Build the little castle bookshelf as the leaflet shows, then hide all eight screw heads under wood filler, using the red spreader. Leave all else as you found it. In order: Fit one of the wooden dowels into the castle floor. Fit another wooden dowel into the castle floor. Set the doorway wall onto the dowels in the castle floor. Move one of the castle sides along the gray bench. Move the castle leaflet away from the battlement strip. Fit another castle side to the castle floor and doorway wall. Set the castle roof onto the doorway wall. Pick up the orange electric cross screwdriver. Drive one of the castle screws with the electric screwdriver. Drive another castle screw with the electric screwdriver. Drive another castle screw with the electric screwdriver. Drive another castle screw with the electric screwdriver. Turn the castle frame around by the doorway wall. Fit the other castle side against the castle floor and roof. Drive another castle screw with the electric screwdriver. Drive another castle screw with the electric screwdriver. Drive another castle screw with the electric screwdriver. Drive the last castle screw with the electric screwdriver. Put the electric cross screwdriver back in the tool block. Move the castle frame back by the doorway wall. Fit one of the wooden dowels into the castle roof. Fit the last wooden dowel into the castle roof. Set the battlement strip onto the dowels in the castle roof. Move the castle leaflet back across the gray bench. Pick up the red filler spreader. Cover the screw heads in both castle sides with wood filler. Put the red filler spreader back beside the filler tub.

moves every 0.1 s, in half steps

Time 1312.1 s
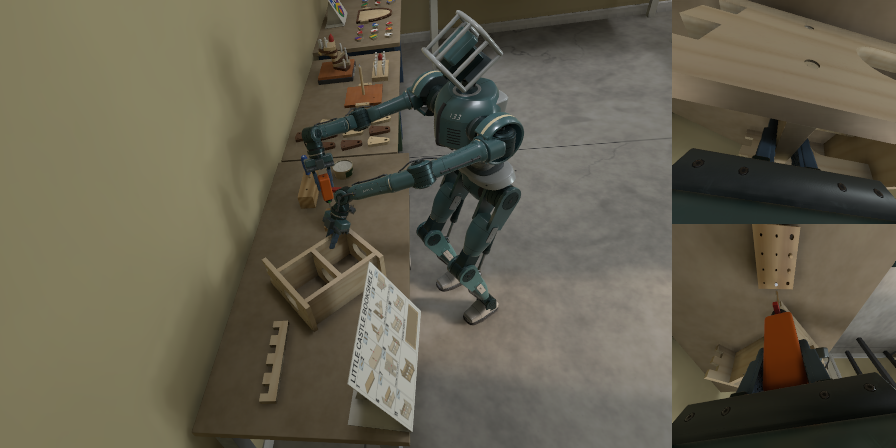C543 R437785611508590457597502523042e478761688 L435819562459586471559501419018e528748565

R500498502
hold
R500498502498500498500
hold
R500498502500500500500
R500498500
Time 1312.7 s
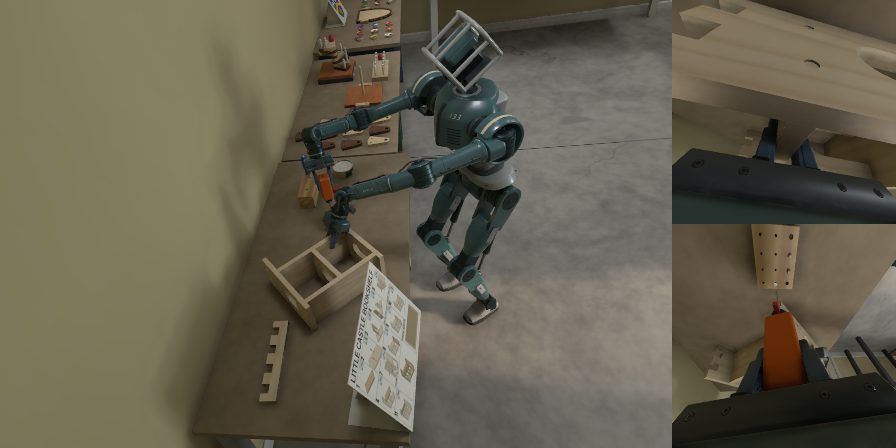C543 R437785611509589456597501523042e478762688 L435819562459586471559501419018e528748565

R500508500
R500518500
R500526500
R500526500
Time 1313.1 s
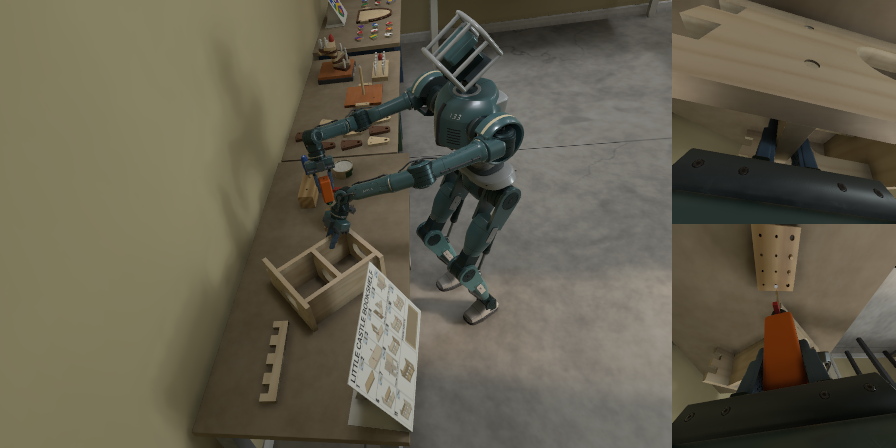C543 R437789611509590456597501523042e478763689 L435819562459586471559501419018e528748565

R500522500
R500512502
hold
hold
